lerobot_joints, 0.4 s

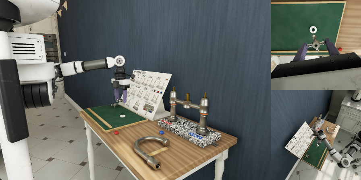R joints -56 95 80 110 82 98 136, 700 8 125, -1 0 -100, -18 -98 0, 58. Torso joints 539. Base. Camera -14 -577 372, 81 55 -20, 56 -83 -1
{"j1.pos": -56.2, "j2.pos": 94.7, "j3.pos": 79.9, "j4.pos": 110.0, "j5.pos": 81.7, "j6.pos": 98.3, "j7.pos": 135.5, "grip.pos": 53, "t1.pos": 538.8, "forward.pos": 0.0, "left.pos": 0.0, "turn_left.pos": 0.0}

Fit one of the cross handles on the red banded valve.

{"j1.pos": -41.3, "j2.pos": 102.7, "j3.pos": 80.1, "j4.pos": 100.0, "j5.pos": 75.4, "j6.pos": 98.0, "j7.pos": 133.7, "grip.pos": 44, "t1.pos": 535.8, "forward.pos": -0.1, "left.pos": 0.0, "turn_left.pos": 0.0}
